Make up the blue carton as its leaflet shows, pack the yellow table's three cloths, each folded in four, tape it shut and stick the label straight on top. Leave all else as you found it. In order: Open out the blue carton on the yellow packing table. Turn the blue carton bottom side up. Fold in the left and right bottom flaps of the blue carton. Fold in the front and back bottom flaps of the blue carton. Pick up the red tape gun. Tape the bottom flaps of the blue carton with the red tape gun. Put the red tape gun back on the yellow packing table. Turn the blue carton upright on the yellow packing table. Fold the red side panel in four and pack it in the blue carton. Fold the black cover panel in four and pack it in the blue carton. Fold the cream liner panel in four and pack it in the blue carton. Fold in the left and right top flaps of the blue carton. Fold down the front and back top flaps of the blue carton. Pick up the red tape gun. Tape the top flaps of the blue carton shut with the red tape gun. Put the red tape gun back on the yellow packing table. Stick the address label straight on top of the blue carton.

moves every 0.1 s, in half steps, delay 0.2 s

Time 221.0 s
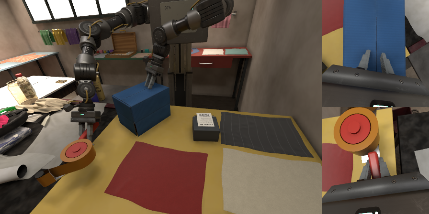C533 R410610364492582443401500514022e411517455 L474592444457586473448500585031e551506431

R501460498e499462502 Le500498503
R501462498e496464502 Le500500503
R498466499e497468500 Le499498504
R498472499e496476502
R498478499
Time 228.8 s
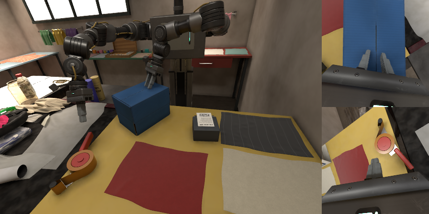C533 R413590370502588452412525541000e415521465 L474592444457586473448500585031e554512434

R471550506485482514540
R461564509483478517540
R460566511480476518540
R463564510480476518540
R466562510480478518537 L504510498
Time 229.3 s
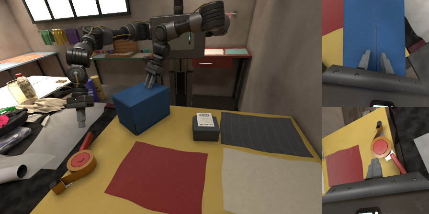C533 R406602372501582442405518525008e405528472 L474592444457586473448500585031e554512434

R464562509480476518500
R464562509481478516506
R472564505484482516500
R481564496489486512500
R487562491490486510500
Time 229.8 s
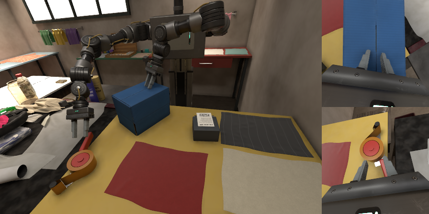C533 R398618374501571430400506504043e398540479 L474592444457586473448500585031e554512434

R489558492491488509500
R491538496494494505500
R497514498496498502500
hold
hold
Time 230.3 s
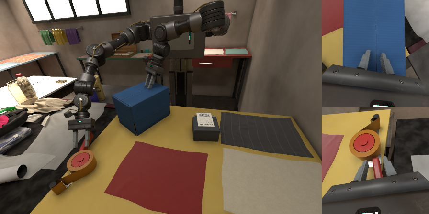C533 R395629372503567426400500496043e401550478 L474592444457586473448500585031e554512434

hold
R500514497
R497528493
R499536492
R499534492 L503512500
R501522496
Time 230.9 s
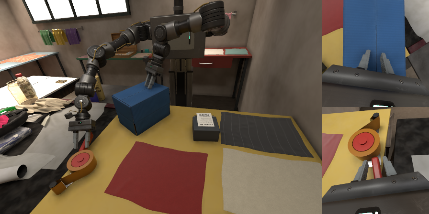C533 R395632371503567426400500496043e404554477 L474592444457586473448500585031e554512434

L503510500
hold
hold
R498502499
R498504499
R500506500
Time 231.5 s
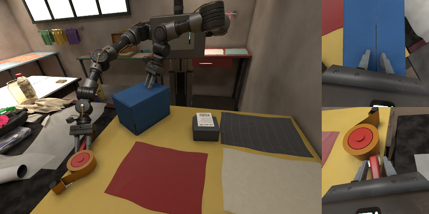C533 R395636371503567426400500496043e406557476 L474592444457586473448500585031e554512434

R500506500
hold
R500504500
R500506500
R500500500
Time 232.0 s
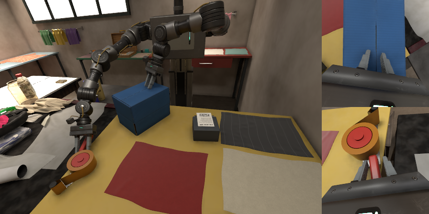C533 R395637371503567426400500496043e407558475 L474592444457586473448500585031e554512434

hold
hold
hold
hold
hold
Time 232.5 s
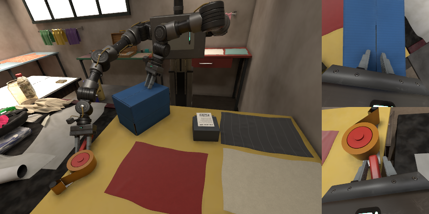C533 R395637371503567426400500496043e407558476 L474592444457586473448500585031e554512434

hold
R500502500500500500460
R500502500500500500460 L503512500
R500502500500500500460
R501502498500500500462
L503510500
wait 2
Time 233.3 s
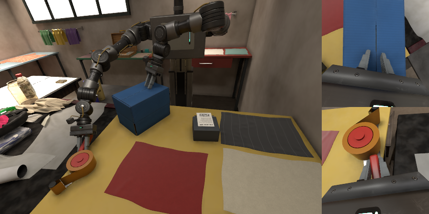C533 R395637371503567426400500496022e407558475 L474592444457586473448500585031e554512434

L503512500
hold
hold
L503510500
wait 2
R500500500
R500496500
R500490497503500500500
R500486497
R500482497503500500500
R500482497503500500500
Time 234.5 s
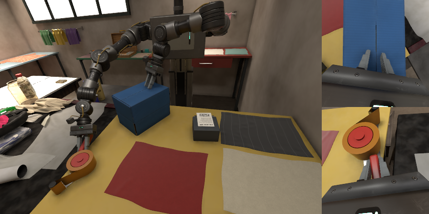C533 R395636371503568427400500496022e407556475 L474592444457586473448500585031e554512434

R500482497503500500500
R501484498503500500500
R501482498503500500500
R501480496503500500500
R502482497503500500500
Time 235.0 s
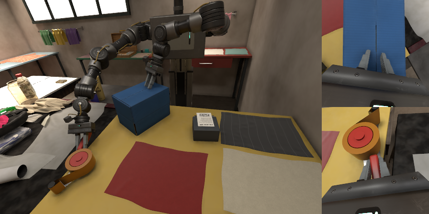C533 R395632371503572430400500496022e407552474 L474592444457586473448500585031e554512434

R501480496503500500500
R501480496506500499500
R501482496508500499500
R501482496507500500500
R499480494507500500500
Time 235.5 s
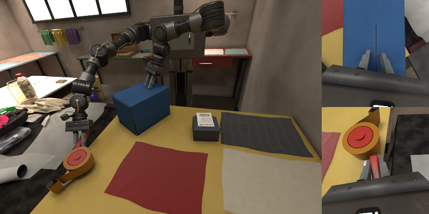C533 R395628370503576435400500496022e409548471 L474592444457586473448500585031e554512434

R501482496507500500500
R499482494506500499500
R499484494506500499500
R499484494506500499500
R502486494507500500500
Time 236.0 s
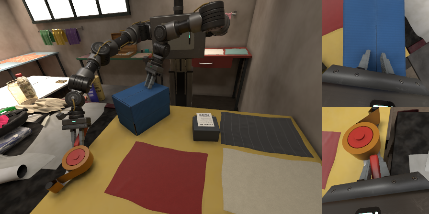C533 R395624369503581441400500495022e414546466 L474592444457586473448500585031e554512434

R501486496506502502500
R499486494504502501500
R497484493506500499500e552522476
R499486492506500499500e550532482
R503486490504500501500
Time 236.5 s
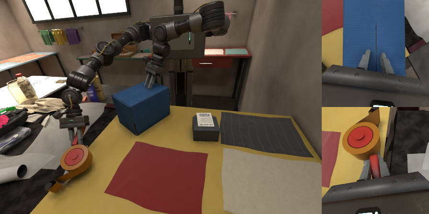C533 R395621368502585447400500496022e424547461 L474592444457586473448500585031e554512434

R502488494504500501500
hold
R498494499
R500496497
hold
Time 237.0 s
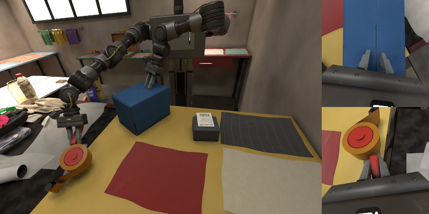C533 R395619367502587451400500496022e428550460 L474592444457586473448500585031e554512434

hold
hold
hold
R500496497
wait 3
R503496500500502497500e494494501
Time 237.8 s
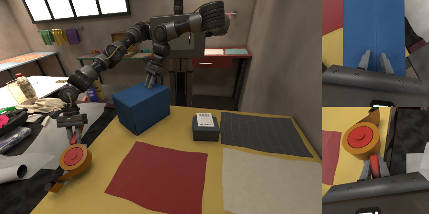C533 R395618367502587451400500496022e428549460 L474592444457586473448500585031e554512434

R507494500501506496500e493482500
R510492503499508494500
R517490507500510493500
R519488508501508491500
R518488506501508491500
R514490505500508493500
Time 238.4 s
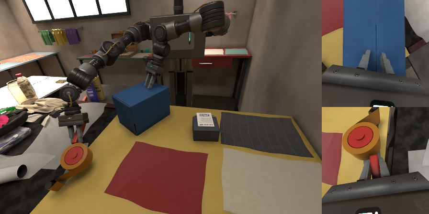C533 R398617368503588452400504502022e424542460 L474592444457586473448500585031e554512434

R515488503500508493500
R516488504503510492500
R518486506501510491500
R521488505501510491500
R517486507501512491500
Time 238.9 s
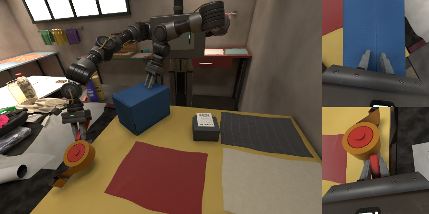C533 R402615370504589455401510510022e422537461 L474592444457586473448500585031e554512434

R520484507501512491500
R521484508503514490500
R523484506503514490500
R524484505503514490500
R521484505503514490500
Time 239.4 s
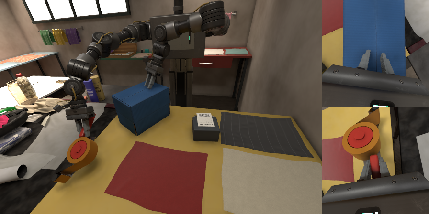C533 R408611372507590457404518523022e419533462 L474592444457586473448500585031e554512434

R520482507503512490500
R520482507501512488500
R521484505503514490500
R519484504503514490500
R520482502503514490500
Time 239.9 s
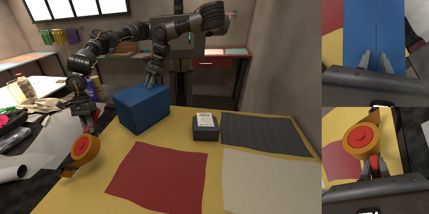C533 R413608374509591459409525534022e417530463 L474592444457586473448500585031e554512434

R518482503503514490500
R519484504503514490500
R518484503503514490500
R515484503503514490500
R515484503501514491500
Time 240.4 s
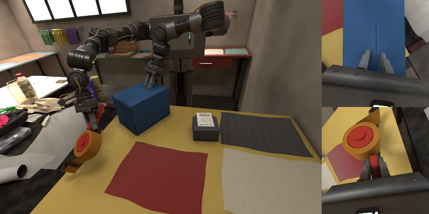C533 R418604375513591462417531547022e417527463 L474592444457586473448500585031e554512434

R516484502501514491500
R516482502501514488500
R516482502501514488500
R513484502503514490500
R513484502503514490500
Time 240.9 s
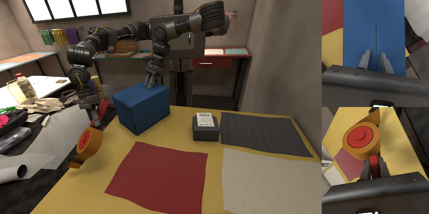C533 R422601376516591463427536558022e416526464 L474592444457586473448500585031e554512434

R512484501503514490500
R512482501501514491500
R512482501501514491500
R512484501503514490500
R510486500503514490500
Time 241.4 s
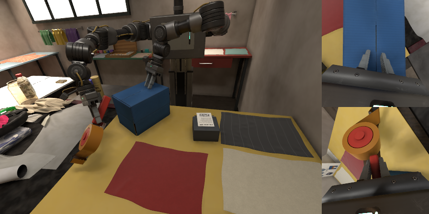C533 R425597377519591464438540568022e416525464 L474592444457586473448500585031e554512434

R510486500503514490500
R507484500501514491500
R507484500503514490500
R507486500503514490500
R507488500501512491500
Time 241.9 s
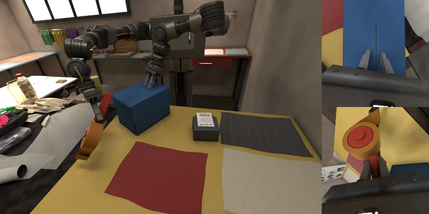C533 R427594378523591464451542577022e417524464 L474592444457586473448500585031e554512434

R504490501501508496500
hold
hold
R500498497
hold
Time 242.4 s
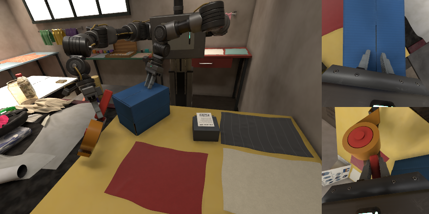C533 R428592378525590465460543581022e416524464 L474592444457586473448500585031e554512434

hold
R503494500500506497500
R504488501501512491500
R504486501503514490500
R504486501503514490500
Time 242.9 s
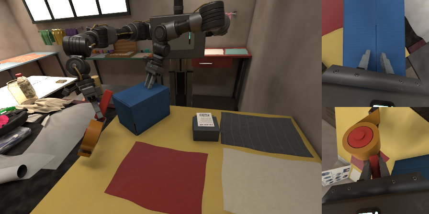C533 R429591378525590465462543582022e416524464 L474592444457586473448500585031e554512434

R506488499501514491500
R503488500501514491500
R502488501503514490500
R502486501503514490500
R502488501503514490500
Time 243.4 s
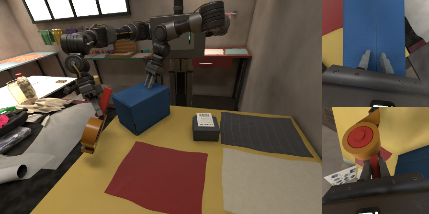C533 R430589378529589465477542588022e416524464 L474592444457586473448500585031e554512434

R500490500504514491500
R500490500504514491500
R500488500501514491500
R500488500501514491500
R499490502503514490500
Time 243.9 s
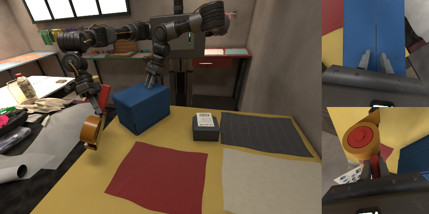C533 R430586379533588465492540591022e415524465 L474592444457586473448500585031e554512434

R499490502503514490500
R498492503501514491500
R498492503501514491500
R498492503503514490500
R498492503504514491500
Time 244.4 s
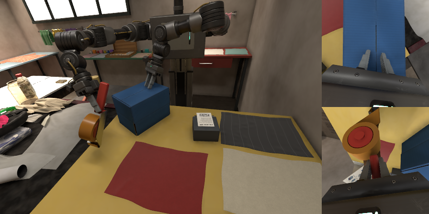C533 R430584380536586463508537593022e412525467 L474592444457586473448500585031e554512434

R496492502504514491500
R496494502503514490500
R495494504503514490500
R494494505501514491500
R494494505501514491500
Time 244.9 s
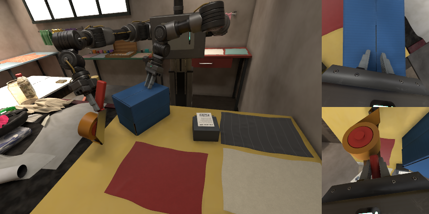C533 R429583380539584462523532592022e410526468 L474592444457586473448500585031e554512434

R494496505504514491500
R495494504504514491500
R495494504503514490500
R493496507503514490500
R490496507503514490500
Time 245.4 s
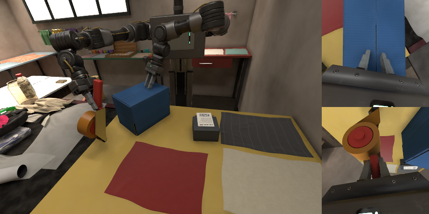C533 R428582382541582460537526589022e406528471 L474592444457586473448500585031e554512434

R493498507504514491500
R493498507504514491500
R493498507503514490500
R490498507501514491500
R491498509503514490500
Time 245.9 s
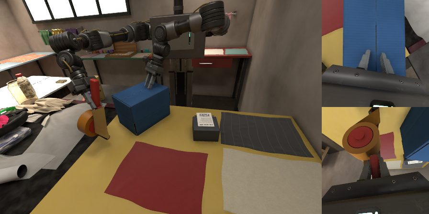C533 R426582384543580458550518585022e402531474 L474592444457586473448500585031e554512434

R490498510504514491500
R493500510504514491500
R490502510504514491500
R490500510503514490500
R490500510503514490500
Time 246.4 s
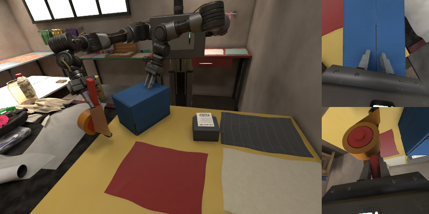C533 R423583386544577455562510578022e398534478 L474592444457586473448500585031e554512434

R491502513503514490500
R491502513504514491500
R490500510503512492500
R495500507501508496500
hold
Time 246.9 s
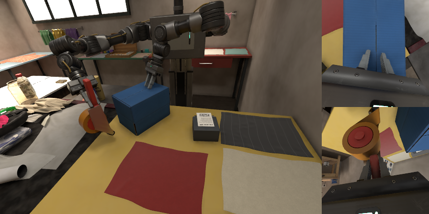C533 R421583389545575452572501570022e394538483 L474592444457586473448500585031e554512434

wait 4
R502498501500500500500
hold
hold
hold
R500496503
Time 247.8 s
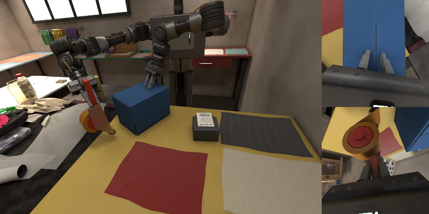C533 R421584390545575451573500568022e393539484 L474592444457586473448500585031e554512434

R502492504
R505484506
R509478509
R515468513
R519462518e484478516
R521454522e483474520
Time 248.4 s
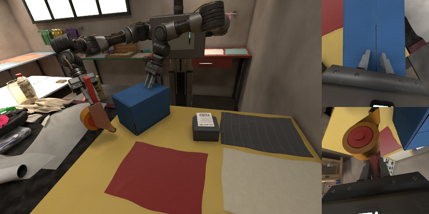C533 R423579392545575451573500568022e391538486 L474592444457586473448500585031e554512434

R521450525e482470519
R521450522e487470518
R519454521e488474513
R519460518e492480511
R514470515e493484510
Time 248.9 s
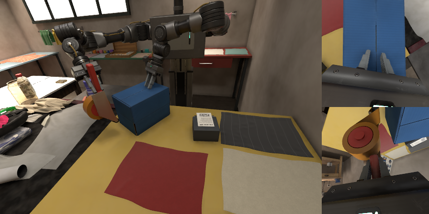C533 R428568398545575451574500568022e388531490 L474592444457586473448500585031e554512434

R509480509e494484508
R507484505e494482508
hold
hold
hold
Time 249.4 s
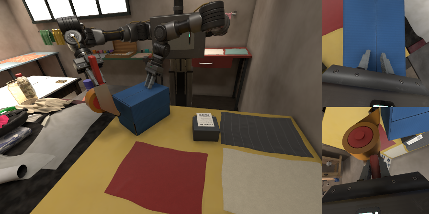C533 R430564400545575451573500568022e387527492 L474592444457586473448500585031e554512434

L504512498
R500498500
Re499496502 Le496504499
hold
Re498490503 Le495502497
R500502500
Re497484505 L503514500e494500498
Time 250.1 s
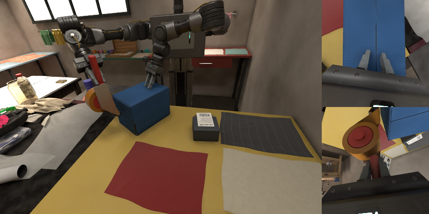C533 R430563400545575451573500568022e387526492 L474592444457586473448500585031e554512434

Re497484505 Le494500498
Re497480505 Le495500497
Re497482505 Le495500497
Re497480505 Le494498498
Re498480503 Le496498499
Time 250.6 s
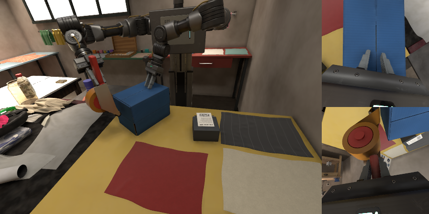C533 R430563400545575451573500568022e386522493 L474592444457586473448500585031e553510433

Re499482504 Le496500499
Re499480504 Le496500499
Re499476504 Le497498500
Re499476504 Le497498500
Re500478503 Le497498500
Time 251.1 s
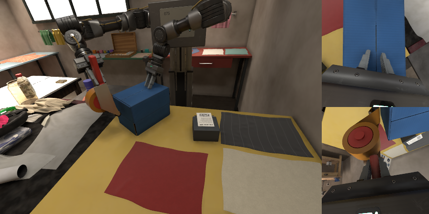C533 R430564400545575451573500568022e386517494 L474592444457586473448500585031e553507433

Re500478503 Le498498503
Re500476503 Le498498503
Re502478501 L504512498e498498503
Re502480501 Le499498504
Re503480502 Le499498504
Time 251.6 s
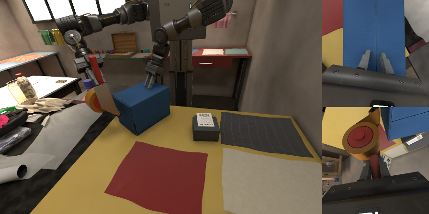C533 R430564400545575451573500568022e386511494 L474592444457586473448500585031e552505434

Re502482501 Le499498504
R500498500e502486501 Le499500504
Re500492503
R498496499
hold
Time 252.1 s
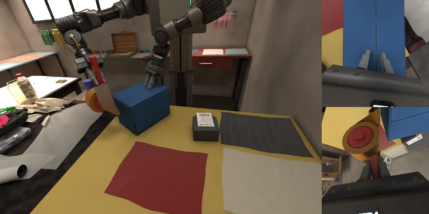C533 R430564400545575451573500568022e387508495 L474592444457586474448500585031e552503434

hold
L504510498
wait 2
R502496497 L503510495
R504496491 L504510491 B498500497
R504498484500498500500 L506510485501498498500 B495500494
R504498478 L506510477 B492500491
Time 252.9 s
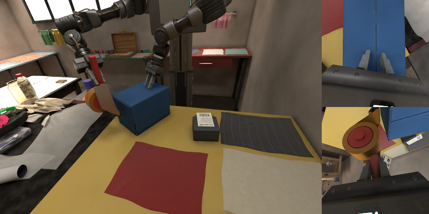C533 R430563400545575451574500568022e387507494 L474592444457586474448500585031e552503434

R504498474498498499500 L504510474501498498500 B490500488
R507498466 L505510469500496497500 B488500486
R512498459500496500500 L505510462500496500500 B487500484
R515498452500494500500 L509508457500496500500e517500493 B485500482
R518498447499494502500 L514508453500494500500e519496491 B485500481
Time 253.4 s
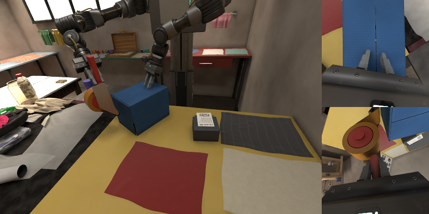C533 R427563402545574450575499567022e391507498 L472592446457587474449500586031e551503438

R524500446499494502500 L514508453500494500500 B485500482
R527496445499494502500 L518508454500494500500 B485500483
R528498447500494500500 L518508454500494500500 B486500484
R528498451500494500500 L519508460500494500500 B488500485
R526500457499496502500 L517508466501494498500 B490500488
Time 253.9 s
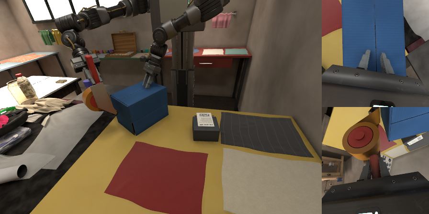C533 R425563403544574450575500566022e402503499 L471592446457586475450501587031e551502441

R524498460499496502500 L518508468501494498500 B492500491
R522498469500496500500 L517508476500494500500 B494500494
R521498478500496500500 L517510483500494500500e512498494
R519498484499496502500 L518510488
R514498488 L517510493501498498500
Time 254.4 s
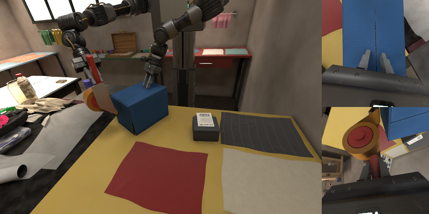C533 R428563402545574451574499567022e413501496 L472592445456586474449500586031e553501442

R509500494 L512512497501498498500
R507498497 L511512498
hold
hold
hold
